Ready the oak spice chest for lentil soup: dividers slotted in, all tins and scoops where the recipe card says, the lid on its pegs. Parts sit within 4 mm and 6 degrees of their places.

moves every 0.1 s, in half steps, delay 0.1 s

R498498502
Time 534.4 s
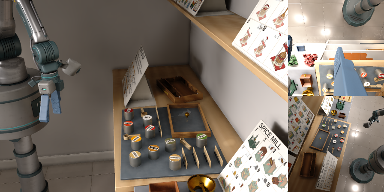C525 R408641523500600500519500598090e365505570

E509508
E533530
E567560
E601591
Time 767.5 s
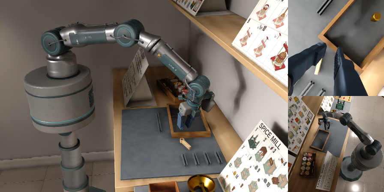C525 R546688563486594529590500544024e482575578

B500460500
B500472500
B500486500
hold
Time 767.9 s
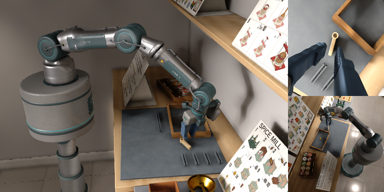C525 R548688546485594530590500544024e484575561

hold
hold
hold
R496498498
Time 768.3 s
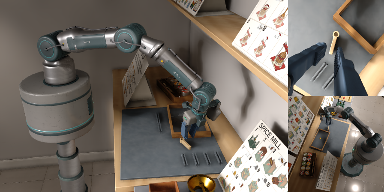C525 R548687546485594529590500544024e484575559

hold
hold
hold
hold
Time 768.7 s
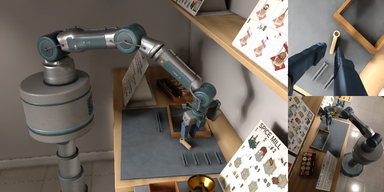C525 R548687545485594530590500544024e484575559

R494506508500502500500
R492514516
R493518514500502500500
R495520506
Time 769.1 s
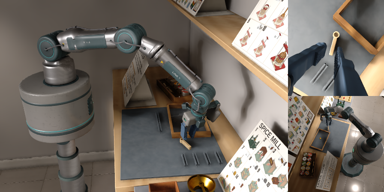C525 R547689546486594530590500543024e484575560

R497530501
R497538501
R495542502
R495536502
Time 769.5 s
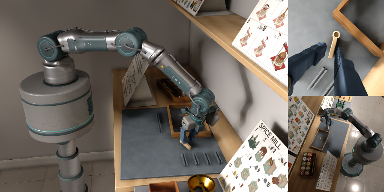C525 R547696547486594530591500542024e485580560

R493526501
R496514500
R496506500
hold
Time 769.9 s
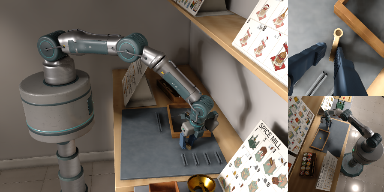C525 R547702547486594530591500542024e485585559

hold
R496496503500500500476
hold
hold
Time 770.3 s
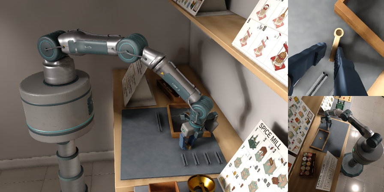C525 R546702547486594530591500542024e485585559

R497496501
hold
hold
hold
hold
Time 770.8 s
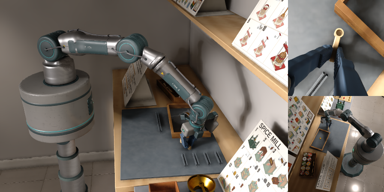C525 R546702547486594530591500542010e485585559

hold
hold
R495496502
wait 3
R498466504
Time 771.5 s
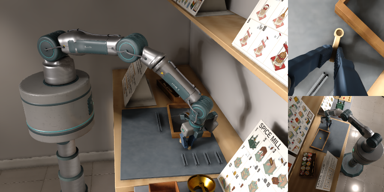C525 R546702547486594530591500542010e485585559

R498434508499500497500
R498402532497502497500
R495398564496502498500
R498422600494502499500
